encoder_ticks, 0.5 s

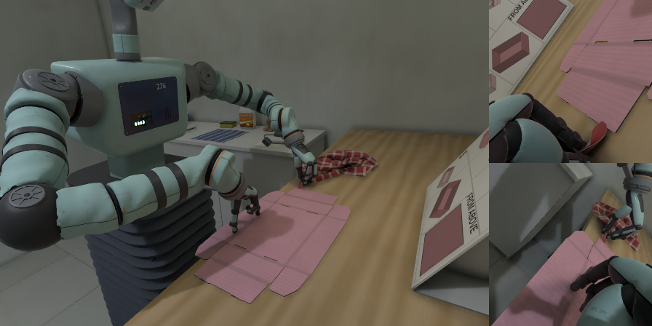R joints 58 43 -64 111 88 -62 3, 396 -10 12, 0 2 -100, 7 100 2, 54, tips 15 -7 102, 13 82 105, 5 37 62. L joints 25 68 -34 126 59 -70 61, 436 253 14, 0 0 -100, -95 30 0, 1, tips 13 -29 106, 18 -42 105, 3 -42 106. Torso joints 230. Base. Camera 746 -498 376, -54 77 -34, 83 55 -8
2710,2537,1325,3310,3050,1339,2085,54,15,-7,102,13,82,105,5,37,62,2331,2825,1658,3480,2715,1255,2745,1,13,-29,106,18,-42,105,3,-42,106,230,0,0,2048

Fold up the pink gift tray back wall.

2707,2536,1322,3307,3046,1339,2085,39,16,-6,102,13,74,107,5,37,62,2363,2858,1675,3508,2778,1222,2767,0,15,-55,95,16,-26,98,4,-34,101,230,0,0,2048
